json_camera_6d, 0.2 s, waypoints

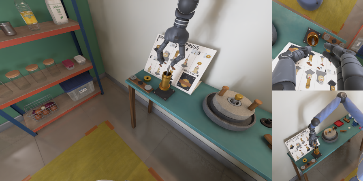R 177 -164 632, -11 71 70, -92 -34 20, 36, tips 0 -30 177, 15 29 178, -15 27 178. Camera 570, -1 -71 -71
{"arm": {"position": [0.177, -0.164, 0.632], "rotation": [-0.375, 0.618, -0.691, -0.920, -0.339, 0.197], "gripper": 0.036, "thumb": [0.000, -0.030, 0.177], "index": [0.015, 0.029, 0.178], "middle": [-0.015, 0.027, 0.178]}}

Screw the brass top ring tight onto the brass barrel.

{"arm": {"position": [0.164, -0.160, 0.666], "rotation": [-0.007, 0.672, -0.740, -0.997, -0.064, -0.048], "gripper": 0.068, "thumb": [0.000, -0.046, 0.177], "index": [0.015, 0.044, 0.178], "middle": [-0.015, 0.045, 0.178]}}
